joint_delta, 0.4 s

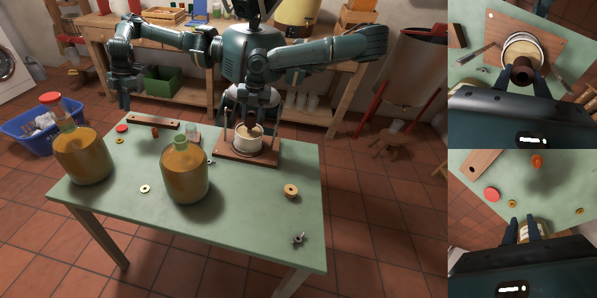R joints 131 68 -123 107 -85 82 -132, 464 -364 926, 24 -5 -97, 20 98 0, 20. L joints 129 34 -112 124 -62 75 -88, 331 104 924, 0 0 -100, -21 98 0, 42. Torso joints 262. Base. Camera 995 253 1400, -68 -26 -69, -37 93 2

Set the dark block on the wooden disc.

L480498486509471481510490 B500500500
